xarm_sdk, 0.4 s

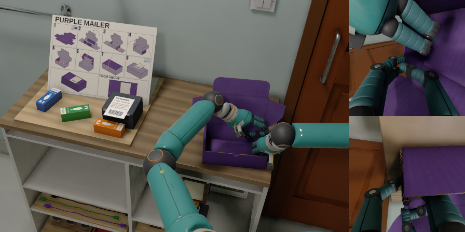R 624 -13 24, 54 2 -84, 4 100 5, 2, tips 0 -16 145, 12 4 145, -12 4 145. L 656 -9 73, 1 -80 -60, 14 60 -79, 0, tips 0 -7 138, 12 -10 147, -12 -7 146. Base. Camera -350 329 995, 76 -2 -64, 0 -100 4
right.set_servo_cartesian([623.6, -12.5, 24.1, 176.9, 32.7, 176.1])
right.set_gripper_position(17)
right.move_thumb(0.0, -15.7, 144.7)
right.move_index(11.5, 4.2, 145.1)
right.move_middle(-11.5, 3.6, 145.0)
left.set_servo_cartesian([655.9, -9.3, 73.2, -127.2, 6.9, 175.8])
left.set_gripper_position(0)
left.move_thumb(0.0, -6.9, 138.4)
left.move_index(11.5, -9.8, 147.2)
left.move_middle(-11.5, -6.9, 146.4)
base.move(0.0, 0.0, 0.0)

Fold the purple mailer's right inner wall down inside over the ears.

right.set_servo_cartesian([624.8, -13.3, 20.0, 176.9, 32.5, 176.1])
right.set_gripper_position(0)
right.move_thumb(0.0, -4.1, 140.7)
right.move_index(11.5, -7.8, 140.0)
right.move_middle(-11.5, -10.0, 138.0)
left.set_servo_cartesian([656.3, -4.7, 45.7, -129.6, 5.8, 175.7])
left.move_thumb(0.0, -0.8, 141.5)
left.move_index(11.5, 3.6, 143.2)
left.move_middle(-11.5, 2.0, 143.4)
